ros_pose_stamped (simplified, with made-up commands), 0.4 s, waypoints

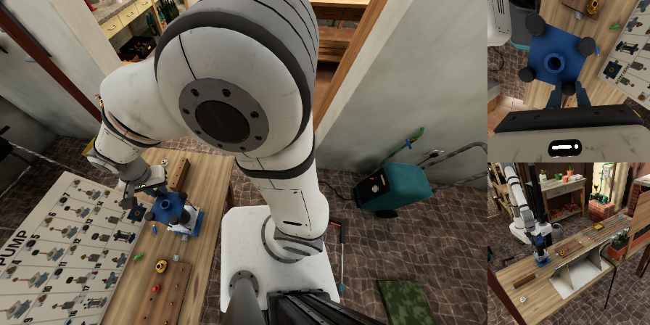R 204 418 270, -1 -1 -100, -24 97 0, 25. Base. Camera -10 145 788, 52 -3 -85, -5 -100 0
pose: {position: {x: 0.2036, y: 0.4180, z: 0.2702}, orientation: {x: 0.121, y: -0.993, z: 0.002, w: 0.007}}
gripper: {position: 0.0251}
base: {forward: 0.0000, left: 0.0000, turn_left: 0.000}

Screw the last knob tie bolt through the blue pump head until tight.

pose: {position: {x: 0.2065, y: 0.4208, z: 0.2699}, orientation: {x: -0.325, y: -0.946, z: 0.004, w: 0.001}}
gripper: {position: 0.0001}
